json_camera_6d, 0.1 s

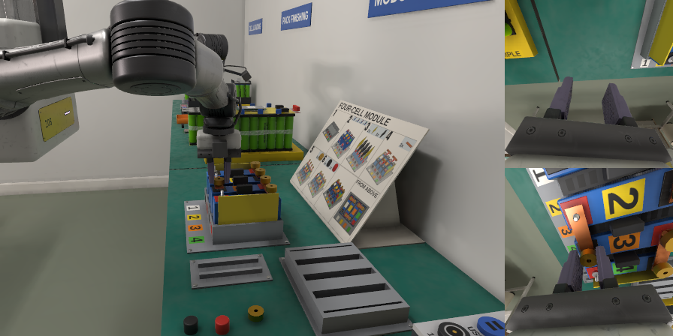R -76 18 828, -2 95 32, 99 -2 13, 23. L -119 -184 1095, -2 95 32, -6 32 -95, 46. Base. Camera 1164, 2 -95 -32
{"right": {"position": [-0.076, 0.018, 0.828], "rotation": [-0.134, -0.317, 0.939, 0.991, -0.022, 0.134], "gripper": 0.023}, "left": {"position": [-0.119, -0.184, 1.095], "rotation": [0.998, 0.034, -0.048, -0.056, 0.316, -0.947], "gripper": 0.046}, "base": [0.000, 0.000, 0.000]}

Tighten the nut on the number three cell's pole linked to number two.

{"right": {"position": [-0.076, 0.019, 0.829], "rotation": [0.382, -0.286, 0.879, 0.924, 0.139, -0.356], "gripper": 0.014}, "left": {"position": [-0.119, -0.184, 1.095], "rotation": [0.998, 0.034, -0.048, -0.056, 0.316, -0.947], "gripper": 0.046}, "base": [0.000, 0.000, 0.000]}
